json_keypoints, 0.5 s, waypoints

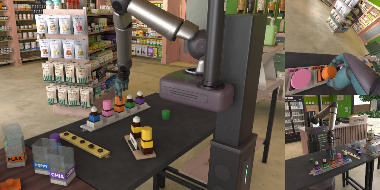R 578 -62 115, -1 0 -100, 80 -60 -1, 35, tips 14 20 124, 24 70 125, 6 70 125, -10 43 56, -22 42 51. Base. Camera -442 946 582, 62 -73 -30, -76 -65 0
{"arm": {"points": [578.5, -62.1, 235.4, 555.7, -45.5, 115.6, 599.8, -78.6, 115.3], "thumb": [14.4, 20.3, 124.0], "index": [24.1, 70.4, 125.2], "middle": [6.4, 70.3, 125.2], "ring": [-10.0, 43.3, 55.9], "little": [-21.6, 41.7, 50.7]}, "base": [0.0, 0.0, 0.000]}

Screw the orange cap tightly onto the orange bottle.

{"arm": {"points": [578.0, -58.3, 234.0, 583.1, -39.5, 113.9, 572.3, -77.7, 114.0], "thumb": [16.6, 34.4, 121.3], "index": [23.1, 62.8, 123.8], "middle": [6.3, 65.1, 123.4], "ring": [-10.1, 42.7, 56.3], "little": [-21.2, 41.7, 50.6]}, "base": [-0.2, 0.0, 0.000]}
